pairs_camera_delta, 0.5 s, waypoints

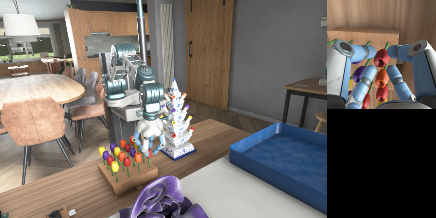R -63 169 845, -8 88 48, -19 46 -87, 33, tips 0 -26 157, 26 0 158, 0 26 158, -27 0 158. Base. Camera 1306, -5 -94 -32

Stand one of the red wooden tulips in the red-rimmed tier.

position x=+0 y=+16 z=+8 rotation rx=-0.1 ry=+0.0 rz=-0.1 grip=-24 thumb thumb_x=+0 thumb_y=+8 thumb_z=-2 index index_x=-12 index_y=+0 index_z=-3 middle middle_x=+0 middle_y=-12 middle_z=-2 ring ring_x=+12 ring_y=+0 ring_z=-3 | base forward=+0 left=+0 turn_left=+0.0
